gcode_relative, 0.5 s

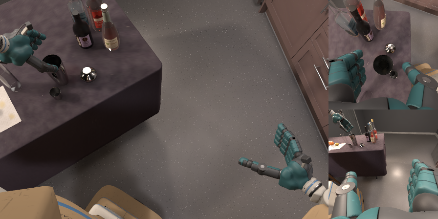R 619 -352 241, 34 85 -41, 91 -40 -9, 156, tips 0 -96 181, 43 93 184, 14 93 184, -14 93 184, -43 93 184. L 492 567 234, 48 -17 -86, -34 -94 0, 114, tips 0 71 180, 43 -69 184, 14 -69 184, -14 -69 184, -43 -69 184. Camera 202 -123 1225, 33 15 -93, 52 -85 5

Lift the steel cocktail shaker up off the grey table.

T2 G91 G1 X0.5 Y-1.2 Z-17.6 A0.0 B0.0 C0.0 S95.4
T2 M100 (thumb) 0.0 -12.7 0.1
T2 M100 (index) 0.0 12.5 -0.1
T2 M100 (middle) 0.0 12.5 -0.1
T2 M100 (ring) 0.0 12.5 -0.1
T2 M100 (little) 0.0 12.5 -0.1
